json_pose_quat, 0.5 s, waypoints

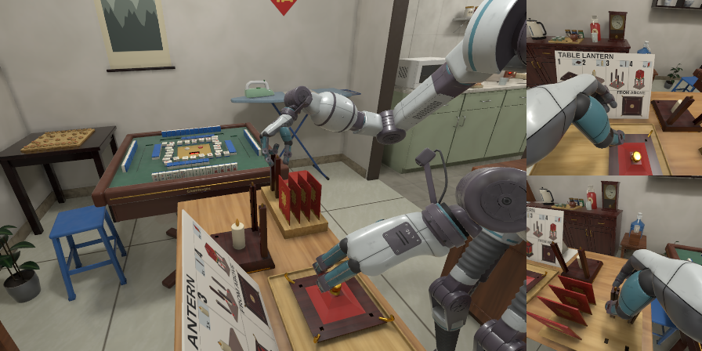R 611 -427 187, 0 47 -88, 100 0 0, 18, tips 22 31 153, 23 85 155, 9 54 93. L 663 111 207, 14 -53 -84, -97 -24 0, 57, tips 22 -20 153, 30 -97 154, 5 -97 154. Camera 888 447 576, -22 -87 -44, -97 26 -3
{"right": {"position": [0.611, -0.427, 0.187], "rotation": [0.170, -0.686, -0.686, -0.173], "gripper": 0.018, "thumb": [0.022, 0.031, 0.153], "index": [0.023, 0.085, 0.155], "middle": [0.009, 0.054, 0.093]}, "left": {"position": [0.663, 0.111, 0.207], "rotation": [0.174, 0.755, -0.590, 0.227], "gripper": 0.057, "thumb": [0.022, -0.020, 0.153], "index": [0.030, -0.097, 0.154], "middle": [0.005, -0.097, 0.154]}}

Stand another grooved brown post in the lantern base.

{"right": {"position": [0.611, -0.427, 0.183], "rotation": [0.168, -0.687, -0.686, -0.173], "gripper": 0.007, "thumb": [0.022, 0.039, 0.153], "index": [0.024, 0.078, 0.155], "middle": [0.009, 0.054, 0.092]}, "left": {"position": [0.663, 0.111, 0.208], "thumb": [0.022, -0.019, 0.153], "index": [0.030, -0.096, 0.154]}}
